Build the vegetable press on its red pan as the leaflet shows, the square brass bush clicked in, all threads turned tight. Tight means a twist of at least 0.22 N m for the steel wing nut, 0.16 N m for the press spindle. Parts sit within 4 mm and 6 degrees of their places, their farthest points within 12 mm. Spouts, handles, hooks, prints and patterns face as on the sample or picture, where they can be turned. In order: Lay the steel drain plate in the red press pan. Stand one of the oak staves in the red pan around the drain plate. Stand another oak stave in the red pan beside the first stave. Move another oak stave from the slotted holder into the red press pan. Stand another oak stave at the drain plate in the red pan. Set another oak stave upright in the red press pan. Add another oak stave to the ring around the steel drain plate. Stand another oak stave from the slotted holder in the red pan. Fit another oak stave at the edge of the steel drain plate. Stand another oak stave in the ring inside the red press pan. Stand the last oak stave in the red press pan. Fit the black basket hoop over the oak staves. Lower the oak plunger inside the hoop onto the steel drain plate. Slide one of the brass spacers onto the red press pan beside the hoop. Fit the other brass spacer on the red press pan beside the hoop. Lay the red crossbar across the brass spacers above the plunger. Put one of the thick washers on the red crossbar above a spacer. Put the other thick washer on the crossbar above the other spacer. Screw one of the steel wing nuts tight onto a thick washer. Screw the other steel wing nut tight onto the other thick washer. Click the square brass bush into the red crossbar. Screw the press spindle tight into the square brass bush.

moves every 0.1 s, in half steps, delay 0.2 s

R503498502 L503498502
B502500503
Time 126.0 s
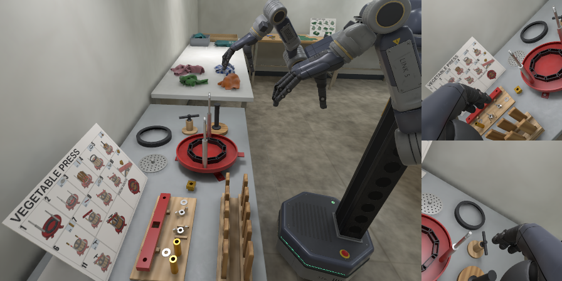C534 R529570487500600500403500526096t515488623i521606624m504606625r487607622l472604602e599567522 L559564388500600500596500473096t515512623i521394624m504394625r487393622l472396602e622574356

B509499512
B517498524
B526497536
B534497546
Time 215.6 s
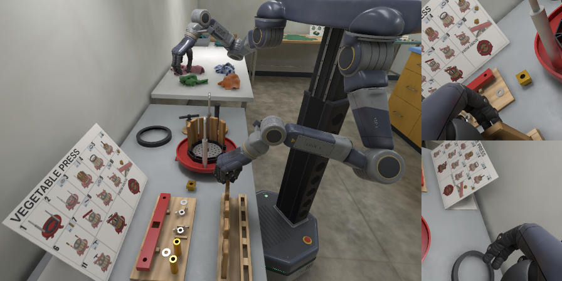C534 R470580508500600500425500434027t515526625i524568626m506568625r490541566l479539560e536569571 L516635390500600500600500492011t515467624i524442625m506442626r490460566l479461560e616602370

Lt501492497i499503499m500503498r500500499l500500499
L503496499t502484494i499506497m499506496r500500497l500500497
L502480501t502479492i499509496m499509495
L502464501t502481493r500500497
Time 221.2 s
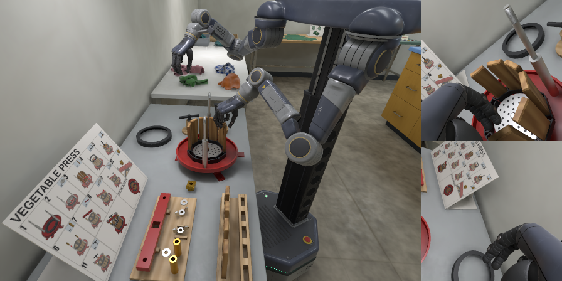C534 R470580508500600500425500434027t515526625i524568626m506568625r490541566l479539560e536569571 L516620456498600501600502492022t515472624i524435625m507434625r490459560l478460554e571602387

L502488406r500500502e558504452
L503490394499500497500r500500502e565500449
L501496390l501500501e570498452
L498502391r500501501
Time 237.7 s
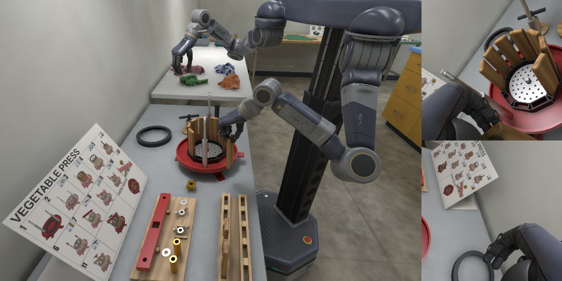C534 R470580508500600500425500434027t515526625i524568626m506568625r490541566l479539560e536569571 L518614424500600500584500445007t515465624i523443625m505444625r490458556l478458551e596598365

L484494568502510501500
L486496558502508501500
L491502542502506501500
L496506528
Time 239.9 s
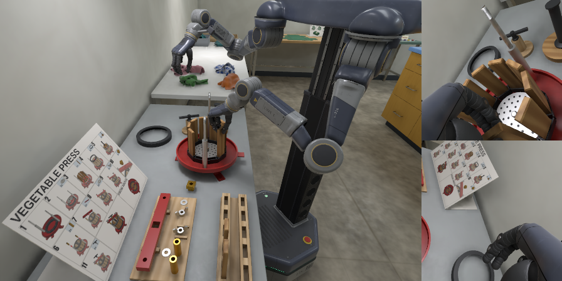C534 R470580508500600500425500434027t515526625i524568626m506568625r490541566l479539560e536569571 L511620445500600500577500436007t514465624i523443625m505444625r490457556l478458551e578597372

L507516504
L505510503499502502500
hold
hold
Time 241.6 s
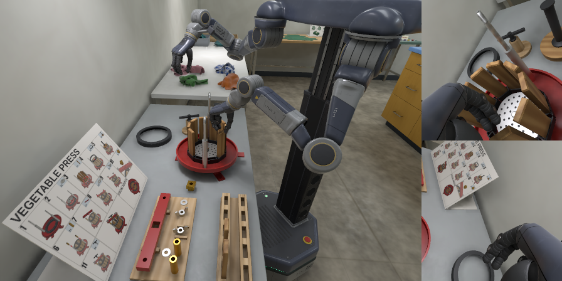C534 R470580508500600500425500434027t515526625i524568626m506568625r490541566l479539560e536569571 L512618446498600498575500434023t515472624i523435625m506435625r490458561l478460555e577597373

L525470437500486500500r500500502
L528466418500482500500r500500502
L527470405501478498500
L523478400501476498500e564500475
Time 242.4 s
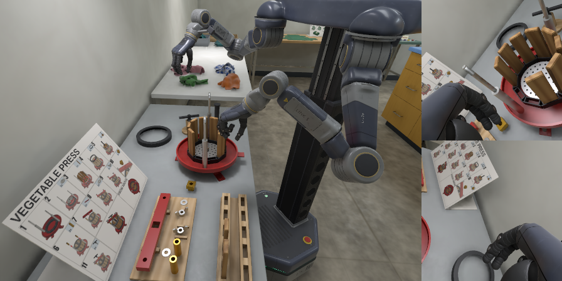C534 R470580508500600500425500434027t515526625i524568626m506568625r490541566l479539560e536569571 L519608413499600499590501457023t515472624i523435625m506434625r490460566l479461559e596597364

L487526400501478498500
L485530399500480500500
L485530399500482500500
L487528400500484500500
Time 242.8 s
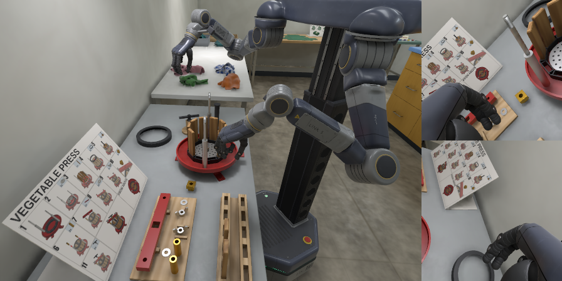C534 R470580508500600500425500434027t515526625i524568626m506568625r490541566l479539560e536569571 L517613391500600500596500473023t515472624i523435625m506434625r490460566l479461559e606598364

L490526400500486500500e512490489
L493526402500488500500e510486485
L494522407500490500500
L497518414499492502500
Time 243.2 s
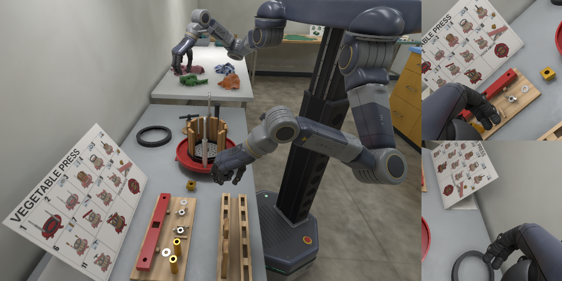C534 R470580508500600500425500434027t515526625i524568626m506568625r490541566l479539560e536569571 L514619369500600500599500485023t515472624i523435625m506434625r490460566l479461559e610598363

L498516427499494502500
L500514438500494500500
L500510450
L500508460499498502500
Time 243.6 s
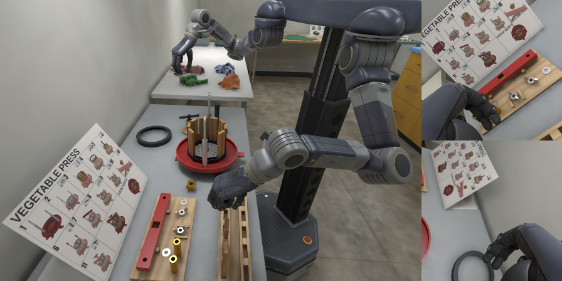C534 R470580508500600500425500434027t515526625i524568626m506568625r490541566l479539560e536569571 L513624351500600500600500490023t515472624i523435625m506434625r490460566l479461559e611595361

L502508472499498502500
L501508484
L502504494
hold
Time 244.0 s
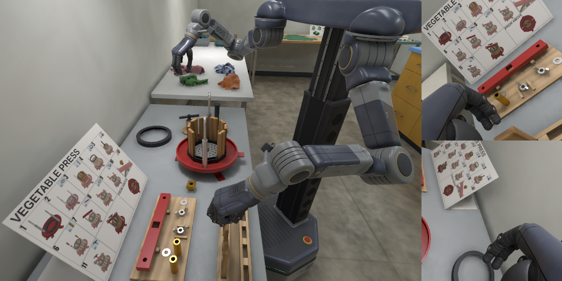C534 R470580508500600500425500434027t515526625i524568626m506568625r490541566l479539560e537569571 L512626343500600500600500492023t515472624i523435625m506434625r490460566l479461559e610594359

hold
hold
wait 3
L502516501
L500534500
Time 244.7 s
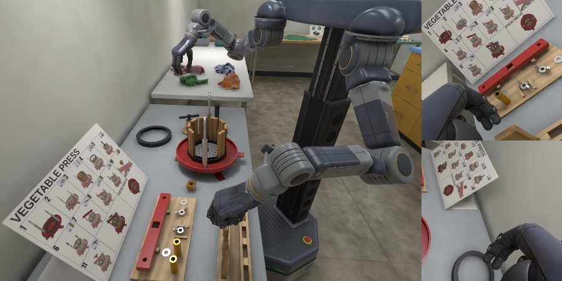C534 R470580508500600500425500434027t515526625i524568626m506568625r490541566l479539560e536569571 L512626343500600500600500492023t515472624i523435625m506434625r490460566l479461559e610594359

L500542500e500508507
L501536503t500496500i501503500m500504500
L502522501t500495500i501504500m500505500
L503508499m500505500
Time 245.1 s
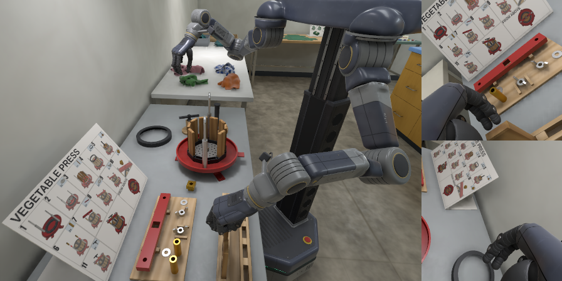C534 R470580508500600500425500434027t515526625i524568626m506568625r490541566l479539560e536569571 L512633343500600500600500492023t515472624i523435625m506434625r490460566l479461559e610595361

L503502499t500496500i500504500m500505500
L502502501t500496500i500504500m500505500
L502502501t500496500i500504500m500505500
Lt500501500i500505500m500501500
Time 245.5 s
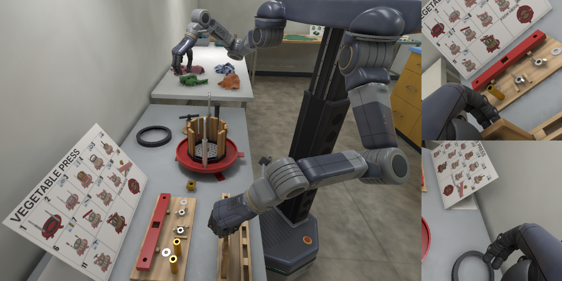C534 R470580508500600500425500434027t515526625i524568626m506568625r490541566l479539560e536569571 L512636343500600500600500492011t515467624i524440625m507441626r490460566l479461559e610596362

Lt500499499i499501500m500502499
L502496501t501491497i499502499m499505498r500500499l500500499
L502480501t502482495i498505498m499508497r500500497l500500497
L503462499t502478492i498508496m499510495l501500497
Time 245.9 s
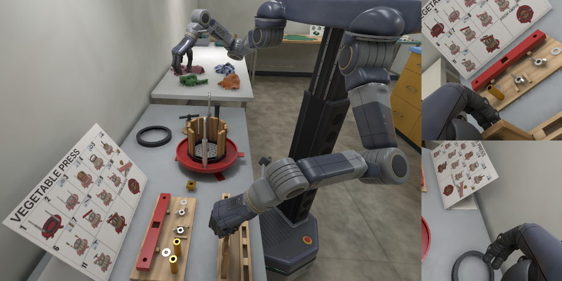C534 R470580508500600500425500434027t515526625i524568626m506568625r490541566l479539560e536569571 L512636343500600500600500492010t515467624i524442626m507443626r490460566l479461559e610596362

L503458499t502480493i498509497r500500497
L500462500500502500500m500511495r500500497l501499497
L493466503500508500500i499510497
L485466505500514500500t501481493r500500497
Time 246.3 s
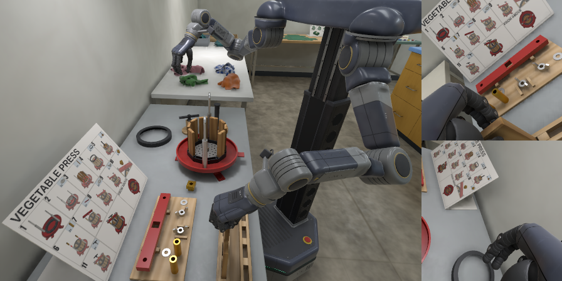C534 R470580508500600500425500434027t515526625i524568626m506568625r490541566l479539560e536569571 L512629343500600500600500492007t515464624i523442625m506443625r490460563l479461556e610595360

L475460510500522500500r500499497l500500498
L467452514500528500500
L458448520500534500500r500499497l500500498
L455448525500536500500e440450470
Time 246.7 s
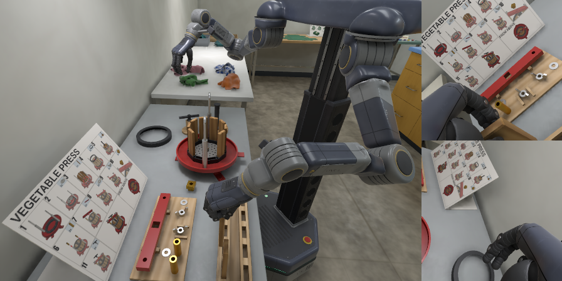C534 R470580508500600500425500434027t515526625i524568626m506568625r490541566l479539560e536569571 L508621344500600500598500479007t515464624i524442625m507443626r490460559l479460553e606590356

L452448533500538500500e436450477
L452452540500538500500i498509497r500499499l500499499e432454486
L449460548500536500500e428458496
L446464553500536500500e425460505
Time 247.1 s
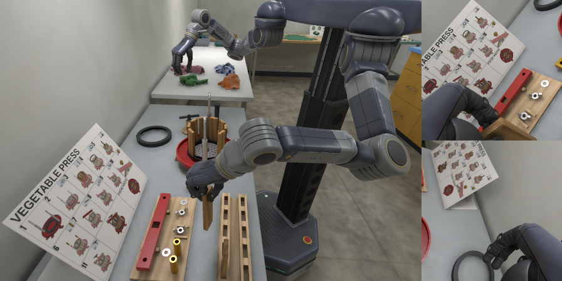C534 R470580508500600500425500434027t515526625i524568626m506568625r490541566l479539560e536569571 L497610350500600500588500453007t515464624i524442625m507443626r490459557l479460552e593580350

L446470560502538501500r499499499l500499499e422462513
L447474566501538503500
L448480571499536502500
L451484578500536500500
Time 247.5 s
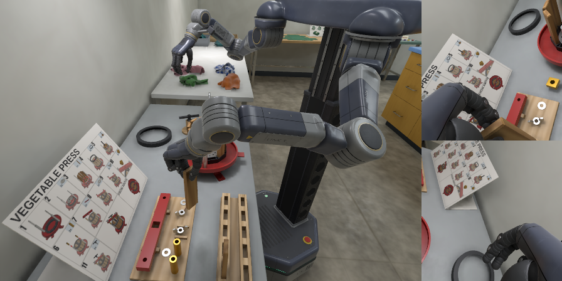C534 R470580508500600500425500434027t515526625i524568626m506568625r490541566l479539560e536569572 L485603362500600500571500430007t515464624i524442625m507443626r490458556l478459551e577571350

L455490583500538500500
L460492586499538502500
L466496588499536502500e434470552
L475502589500536500500e439472556
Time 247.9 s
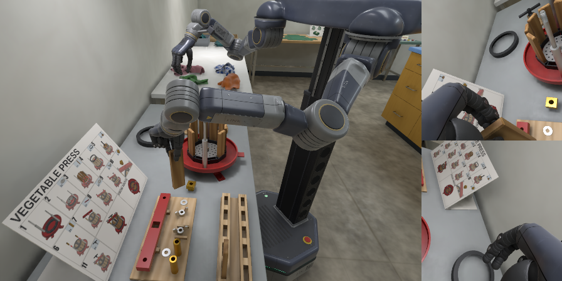C534 R470580508500600500425500434027t515526625i524568626m506568625r490541566l479539560e537569572 L473600382500600500546500411007t515464624i524442625m507443626r490458556l478458551e557563361

L487506589502536501500
L497508589502538501500
L508512589500538500500
L520516590500536500500
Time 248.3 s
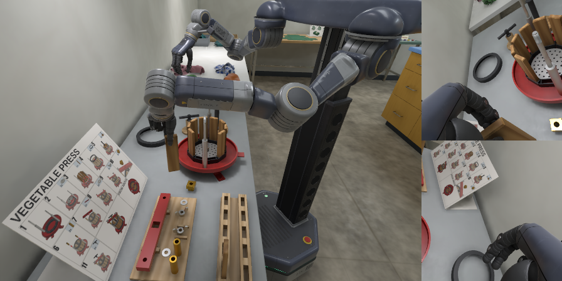C534 R470580508500600500425500434027t515526625i524568626m506568625r490541566l479539560e537569572 L469601400500600500523500403007t515464624i524442625m507443626r490458556l478458551e548560370

L532520586500536500500
L540522581500536500500
L544522575500532500500e497516519
L547520567500528500500
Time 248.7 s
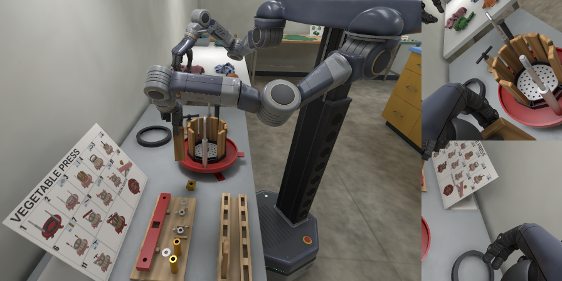C534 R470580508500600500425500434027t515526625i524568626m506568625r490541566l479539560e537569572 L473605419500600500495500400007t515464624i524442625m507443626r490458556l478458551e543561379

L546518557502524501500
L544520550502522501500
L537518541500518500500
L533514534501516498500
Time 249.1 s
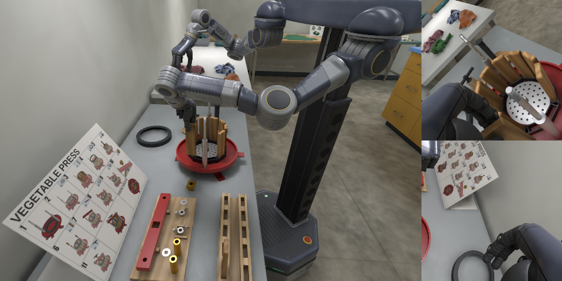C534 R470580508500600500425500434027t515526625i524568626m506568625r490541566l479539560e536569572 L483610434499600500472500404007t515464624i524442625m507443626r490458556l478458551e543568383

L527514525501512498500
L522514517500508500500
L513516509
L506514502
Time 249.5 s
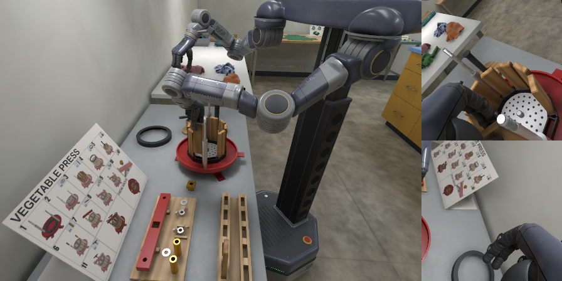C534 R470580508500600500425500434027t515526625i524568626m506568625r490541566l479539560e536569572 L489614441500600500463500407007t515464624i524442625m507443626r490458556l478458551e544571385

L501508498
hold
hold
hold
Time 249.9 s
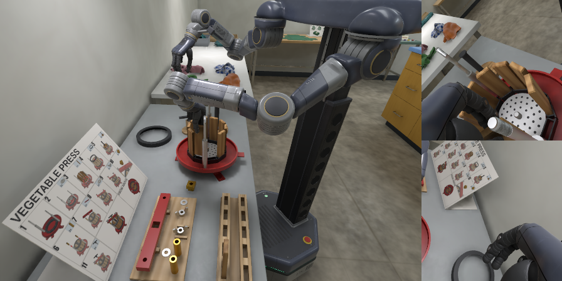C534 R470580508500600500425500434027t515526625i524568626m506568625r490541566l479539560e536569572 L489616441500600500463500407007t515464624i524442625m507443626r490458556l478458551e544572385

hold
L504498498
L505498496
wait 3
L503504499501502498500
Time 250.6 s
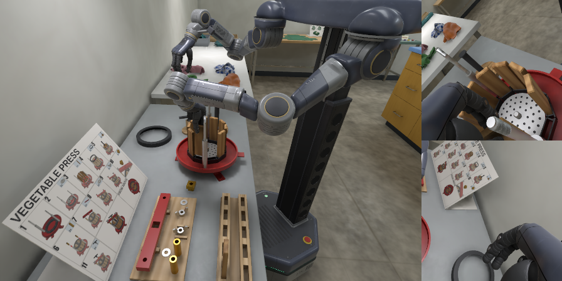C534 R470580508500600500425500434027t515526625i524568626m506568625r490541566l479539560e536569572 L489616440500600500463500407007t515464624i524442625m507443626r490458556l478458551e544572385

L502508501502506497500
L502510501504506498500
L503510499503504499500t500482493m498511494r500499500
hold
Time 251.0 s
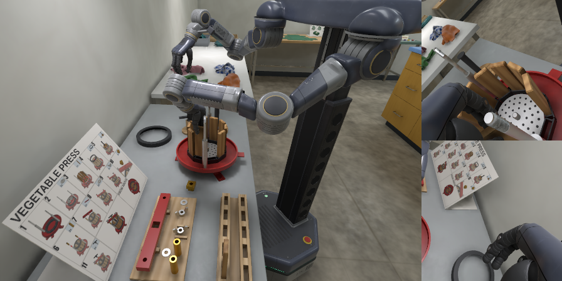C534 R470580508500600500425500434027t515526625i524568626m506568625r490541566l479539560e536569572 L489618441502600501461501408007t515464624i524442625m507443626r490458556l478458551e544572386

L503500499500502500500
hold
hold
L505500496
